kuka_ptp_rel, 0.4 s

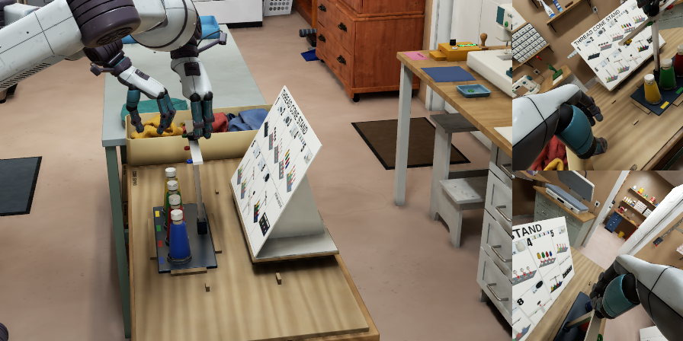R joints 145 12 -116 95 104 -105 160, 687 -10 295, 0 -1 -100, 4 -100 1, 0, tips 23 53 151, 34 65 154, 9 66 154. L joints 119 85 -97 134 61 -57 45, 572 329 186, 0 -1 -100, -98 21 -1, 36, tips 22 -30 154, 34 -86 155, 9 -86 155. Torso joints 440. Base. Camera 563 -1747 971, 13 90 -41, 99 -15 -2

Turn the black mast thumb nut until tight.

R: GRIP(4.0)
R: SET_thumb({thumb_x -1.3, thumb_y -19.4, thumb_z 3.2})
R: SET_index({index_x 3.2, index_y 17.1, index_z 3.9})
R: SET_middle({middle_x 0.4, middle_y 14.2, middle_z 2.8})
L: GRIP(36.3)
